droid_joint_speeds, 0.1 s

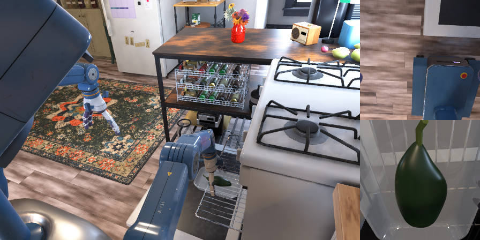R joints 106 -7 47 -15 -60 15, 685 -219 536, -1 -26 -97, 100 -1 0, 125, tips 0 -74 145, 12 67 147, -12 68 147. L joints 159 0 87 0 -70 90, 547 225 826, 0 0 -100, 0 -100 0, 126, tips 0 75 145, 12 -74 147, -12 -74 147. Torso joints 395. Camera -23 -413 1373, 74 37 -56, 40 -91 -7

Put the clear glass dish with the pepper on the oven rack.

[-0.27, 0.38, -0.15, -0.06, 0.20, -0.28, 0.13, 0.000, 0.000, 0.000, 0.000, 0.000, 0.000, 0.000, 0.000, 0.000, -0.02, -0.01, -0.02, 0.00, -0.01, 0.00, 0.00, 0.000, 0.000, 0.000, 0.000, 0.000, 0.000, 0.000, 0.000, 0.000, -0.001]
